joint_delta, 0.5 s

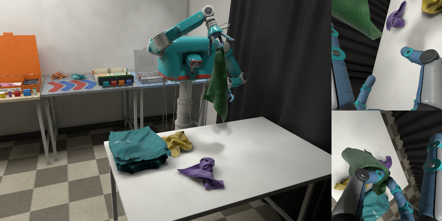R joints 98 35 -46 89 70 -102 134, 529 -65 1420, 57 13 -81, 37 -92 12, 0, tips 0 -10 121, 85 0 117, 0 4 118, -75 0 122. L joints 4 38 -46 130 -10 -40 116, 390 109 1044, 78 -52 -35, -61 -75 -26, 64, tips 0 39 123, 95 0 110, 0 -39 123, -94 0 111. Torso joints 626. Base. Camera 1690 -831 1615, -86 34 -39, 36 93 3

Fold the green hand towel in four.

R495457514438513486619499t500518487i500500500m500478483r500500500 L387374560425365696541501t500499500i502500498m500500500r496500497 B500500500
